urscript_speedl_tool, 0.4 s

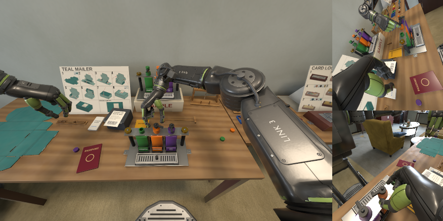R -47 359 310, 22 82 -53, -92 -1 -39, 27, tips 15 18 124, 15 75 125, 7 44 74, -10 40 66, -21 40 59. L -396 293 294, 0 100 0, -88 1 -47, 14, tips 15 -32 124, 23 -61 126, 7 -61 125, -10 -40 66, -21 -39 59. Base. Head 0 43. Camera 530, 0 68 73, 100 0 0

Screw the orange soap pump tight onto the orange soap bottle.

speedl(in_tool([0.081, 0.000, -0.145, 0.00, 0.00, 0.00]), a=5) # right
rq_move(184) # right
set_thumb([0.000, 0.000, 0.000]) # right
set_index([0.000, 0.000, 0.000]) # right
set_middle([0.000, 0.000, 0.000]) # right
set_ring([0.000, 0.000, 0.000]) # right
set_little([0.000, 0.000, 0.000]) # right
speedl(in_tool([0.000, 0.000, 0.000, 0.00, 0.00, 0.00]), a=5) # left
rq_move(218) # left
set_thumb([0.000, 0.000, 0.000]) # left
set_index([0.000, 0.000, 0.000]) # left
set_middle([0.000, 0.000, 0.000]) # left
set_ring([0.000, 0.000, 0.000]) # left
set_little([0.000, 0.000, 0.000]) # left
set_base([0.000, 0.000, 0.000])
set_head([0.00, 0.00])
